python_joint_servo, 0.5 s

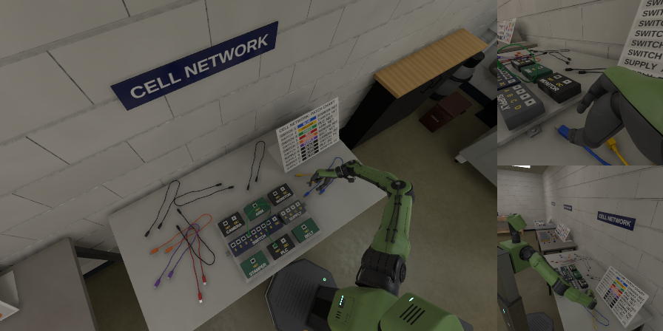R joints -43 75 64 58 99, 317 -507 912, 16 64 -75, 98 1 21, 16, tips 15 25 124, 15 69 125, 6 44 74, -10 40 66. Torso joints 761. Base. Camera 459 58 2116, 18 -38 -91, -89 -46 2
arm.servo_j([-0.742, 1.312, 1.122, 1.008, 1.726])
arm.gripper.move(0.016)
arm.move_thumb(0.015, 0.025, 0.124)
arm.move_index(0.015, 0.069, 0.125)
arm.move_middle(0.006, 0.044, 0.074)
arm.move_ring(-0.010, 0.040, 0.066)
torso.move(0.761)
base.move(0.000, 0.000, 0.000)

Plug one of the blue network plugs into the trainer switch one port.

arm.servo_j([-0.743, 1.264, 1.087, 0.972, 2.019])
arm.move_index(0.015, 0.068, 0.125)
arm.move_middle(0.006, 0.044, 0.073)
